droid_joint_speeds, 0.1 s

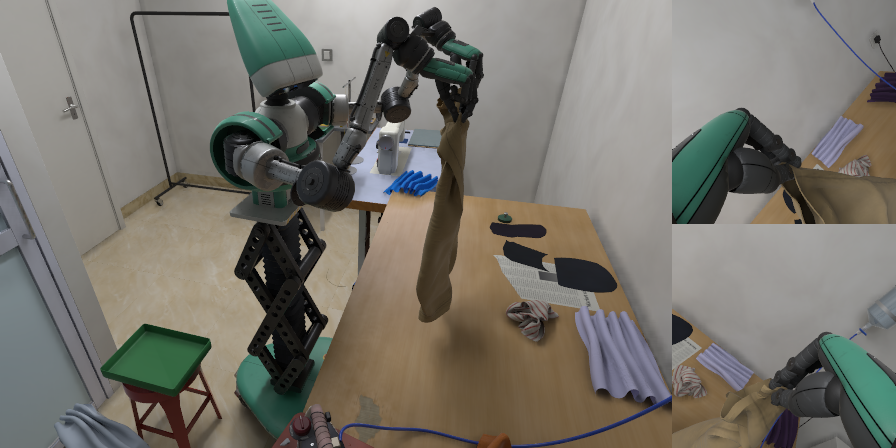R joints 86 28 -31 97 49 -106 29, 516 -147 1477, 26 6 -96, 95 18 27, 0, tips 14 40 126, 23 51 126, 7 52 127, -10 43 56, -22 42 51. L joints 85 29 -31 96 56 -102 23, 515 139 1472, 24 -9 -97, -91 32 -26, 0, tips 15 -42 125, 26 -48 125, 6 -49 126, -11 -43 56, -22 -41 51. Torso joints 429. Base. Camera 561 -1077 1731, -29 81 -51, 94 33 -1

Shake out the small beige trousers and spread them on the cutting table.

[0.00, 0.00, 0.00, 0.00, 0.00, 0.00, 0.00, 1.00, 0.000, 0.000, 0.000, 0.000, 0.000, 0.000, 0.000, 0.000, 0.000, 0.000, 0.000, 0.000, 0.000, 0.000, 0.000, 0.00, 0.00, 0.00, 0.00, 0.00, 0.00, 0.00, 1.00, 0.000, 0.000, 0.000, 0.000, 0.000, 0.000, 0.000, 0.000, 0.000, 0.000, 0.000, 0.000, 0.000, 0.000, 0.000, 0.000, 0.000, 0.000, 0.00]
